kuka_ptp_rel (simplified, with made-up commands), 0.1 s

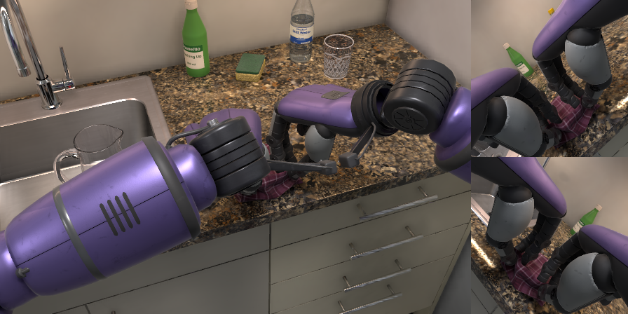R joints 38 20 -46 106 23 -69 28, 780 -32 46, 16 14 -98, 87 44 20, 0, tips 27 72 216, 41 96 219, 11 96 218, -18 75 98, -39 73 89. L joints 55 29 -73 112 15 -79 72, 762 68 46, 20 -8 -98, -97 9 -21, 0, tips 27 -70 215, 41 -96 219, 10 -96 217, -17 -75 98, -38 -74 89. Torso joints 587. Camera 113 202 713, 73 -13 -67, -21 -98 -4

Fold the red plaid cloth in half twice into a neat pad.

R: PTP_REL {A1 -0.21, A2 0.12, A3 0.02, A4 0.30, A5 -0.32, A6 0.13, A7 0.14}
L: PTP_REL {A1 -0.01, A2 -0.07, A3 -0.04, A4 0.13, A5 -0.10, A6 -0.20, A7 0.05}
L: GRIP(0.2)
